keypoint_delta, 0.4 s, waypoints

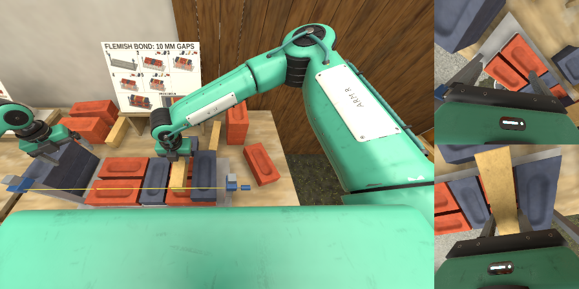R -142 503 262, 0 100 0, 100 0 0, 46. L -541 474 273, 0 100 0, 82 0 58, 105. Base. Head -1 56. Camera 735, 0 83 56, 100 0 0

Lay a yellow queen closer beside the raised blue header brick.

R494500496511499499490499500 L500500500500500499498499502 B500500500
